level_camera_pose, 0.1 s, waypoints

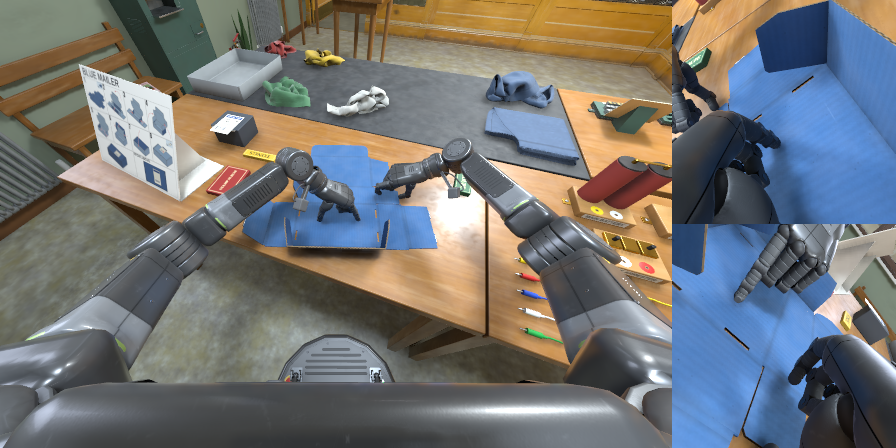R 169 538 486, -24 96 14, -97 -24 0, 38, tips 15 10 112, 15 81 113, 6 44 74, -10 40 66, -22 39 60. L 10 536 394, 1 100 1, -100 1 -1, 70, tips 15 12 123, 15 -102 125, 6 -44 74, -10 -40 66, -21 -39 60. Base. Head 0 53. Camera 549, 0 82 57, 100 0 0
R542635371476596514403476500038t500500500i500500500m500500500r500500500l500500500 L502634349501600501400501499070t500500500i500500500m500500500r500500500l500500500 B500500500 E500500

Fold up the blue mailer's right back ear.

R541633371477596513403477500036t500502500r500500499l500500501 L502636348500600500400500499056t500495501i501511502 E501499
